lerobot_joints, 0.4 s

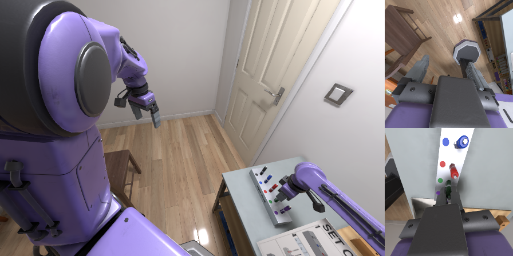R joints 65 44 102 93 -76 -103 20, 526 -202 116, 0 0 -100, 86 -51 0, 14. L joints 170 -14 -38 113 42 -81 -21, 381 411 423, 0 0 -100, 0 -100 0, 94. Torso joints 795. Base. Camera 121 42 757, 63 37 -68, 51 -86 0
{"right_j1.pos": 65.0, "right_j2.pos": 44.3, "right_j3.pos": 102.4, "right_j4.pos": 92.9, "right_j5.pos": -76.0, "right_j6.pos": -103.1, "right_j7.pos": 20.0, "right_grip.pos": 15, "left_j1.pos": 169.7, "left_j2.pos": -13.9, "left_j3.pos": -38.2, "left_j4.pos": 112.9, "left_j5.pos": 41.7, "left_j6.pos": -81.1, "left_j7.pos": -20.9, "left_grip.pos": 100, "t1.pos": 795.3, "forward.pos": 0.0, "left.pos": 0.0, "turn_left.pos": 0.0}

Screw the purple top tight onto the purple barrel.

{"right_j1.pos": 64.9, "right_j2.pos": 44.3, "right_j3.pos": 102.4, "right_j4.pos": 92.9, "right_j5.pos": -76.1, "right_j6.pos": -103.0, "right_j7.pos": 19.5, "right_grip.pos": 34, "left_j1.pos": 169.7, "left_j2.pos": -13.9, "left_j3.pos": -38.2, "left_j4.pos": 113.0, "left_j5.pos": 41.7, "left_j6.pos": -81.1, "left_j7.pos": -20.9, "left_grip.pos": 100, "t1.pos": 795.3, "forward.pos": 0.2, "left.pos": 0.0, "turn_left.pos": 0.0}
